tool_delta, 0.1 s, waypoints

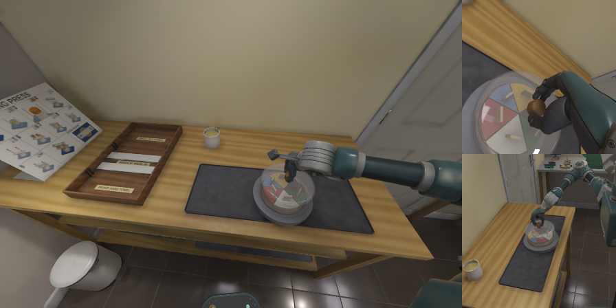R 220 476 358, 1 100 -4, 22 3 98, 29, tips 15 24 124, 24 66 125, 6 70 125, -10 43 56, -22 42 51. Base. Camera 1599, 0 71 70, 100 0 0

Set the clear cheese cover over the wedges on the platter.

R500500484500501500524t500488500i500515500m500512500r500498506l501498505 B500501500
